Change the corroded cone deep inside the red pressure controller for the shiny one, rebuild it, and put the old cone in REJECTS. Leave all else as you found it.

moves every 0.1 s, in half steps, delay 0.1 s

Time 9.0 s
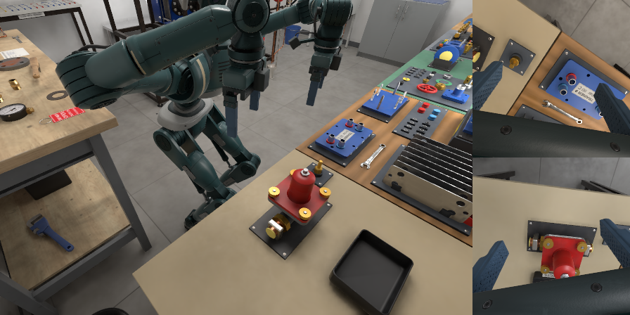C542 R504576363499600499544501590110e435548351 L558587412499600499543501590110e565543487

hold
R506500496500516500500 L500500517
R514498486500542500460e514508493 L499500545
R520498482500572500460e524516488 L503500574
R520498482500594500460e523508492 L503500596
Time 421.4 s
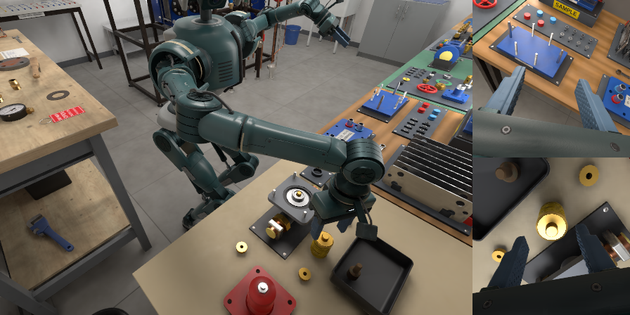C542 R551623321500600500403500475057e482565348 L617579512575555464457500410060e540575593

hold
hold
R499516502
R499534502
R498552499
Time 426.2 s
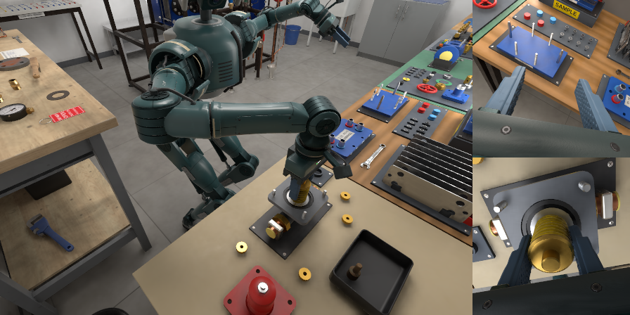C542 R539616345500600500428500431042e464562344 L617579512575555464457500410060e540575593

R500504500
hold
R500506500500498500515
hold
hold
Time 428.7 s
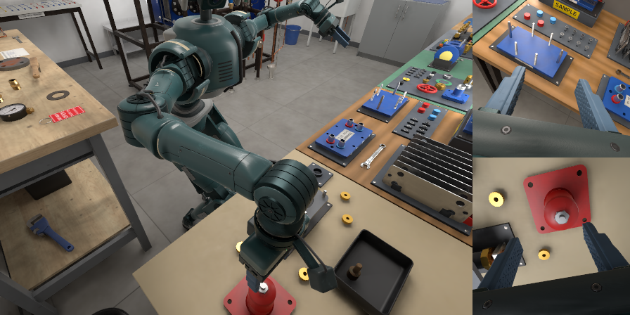C542 R513612294500600501429501430072e458564344 L617579512575555464457500410060e540575593

R496528490
hold
hold
hold
hold
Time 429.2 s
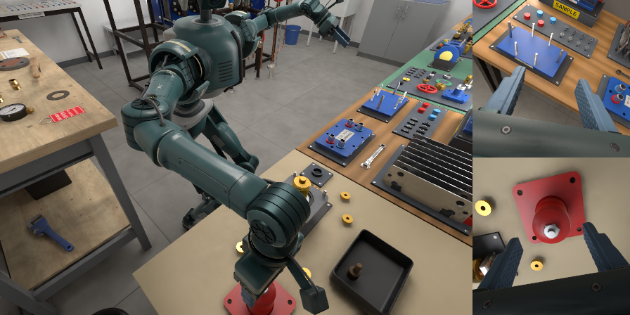C542 R512617292500600500429501430072e458566343 L617579512575555464457500410060e540575593

hold
R502498501
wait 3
R497526501
R497552503
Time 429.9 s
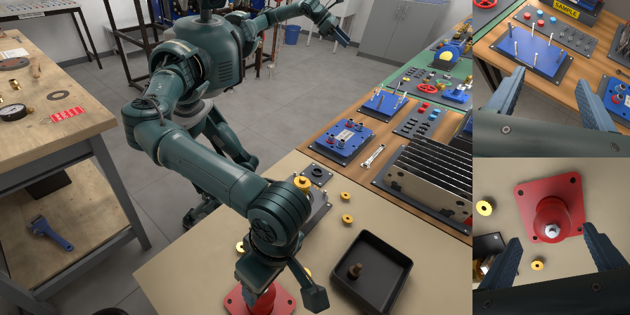C542 R513617292500600500429501430072e458566344 L617579512575555464457500410060e540575593

R495576502
R497582501
R497576501
R500560500
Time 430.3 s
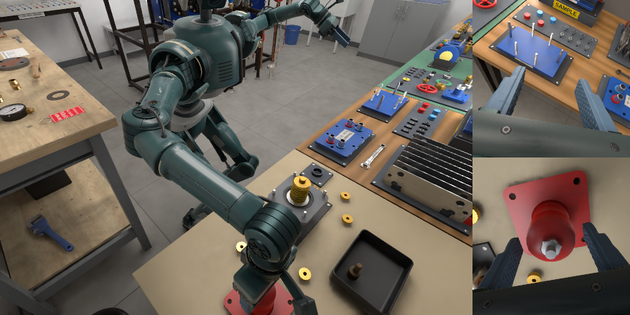C542 R512630292500600500429500430072e457570343 L617579512575555464457500410060e540575593

R500534500
R502516501
hold
R500500500
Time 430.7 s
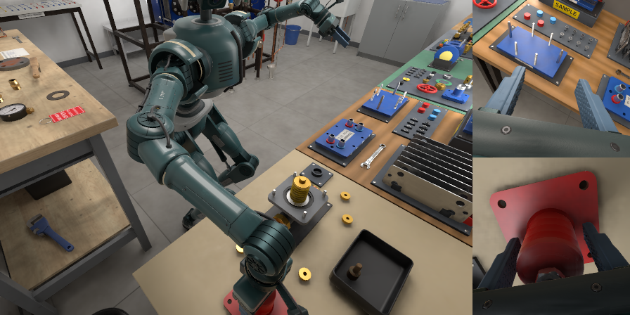C542 R512639292500600500429500430072e458573343 L617579512575555464457500410060e540575593

R500500500499500502460
R500500500499500502460
R500500500500500500460
R498500499500500500460
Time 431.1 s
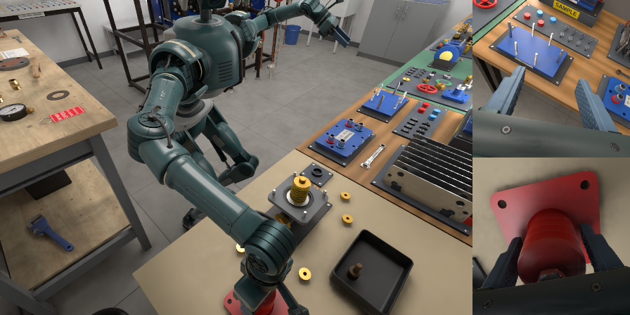C542 R512639292500600500429500430062e458573343 L617579512575555464457500410060e540575593

R500500500500500500460
R500500500500500500490
R500500500500500500490
R500500500500500500490
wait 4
R502472501
R504442506
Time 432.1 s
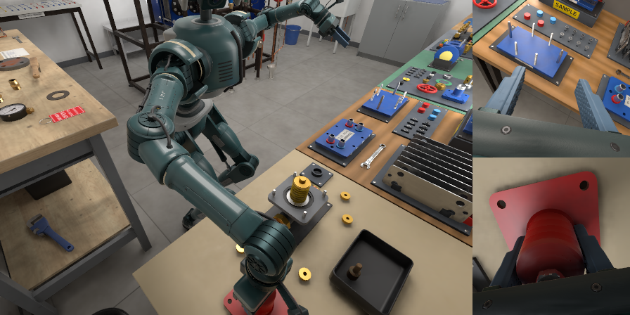C542 R512639292500600500429500430054e458573343 L617579512575555464457500410060e540575593

R513410520e488466502
R519398538e486462503
R528398554e488464504
R534408567
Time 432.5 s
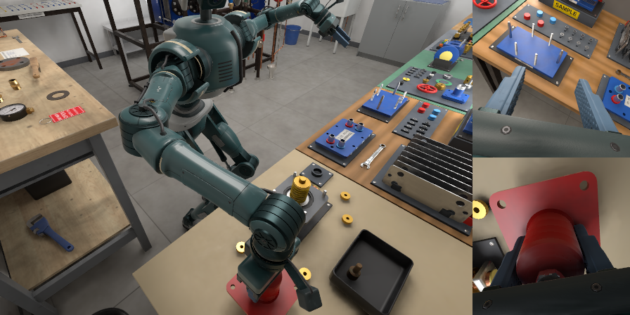C542 R514624296500600500429500430054e456568343 L617579512575555464457500410060e540575593

R539420576
R543426582
R545434587
R548440590
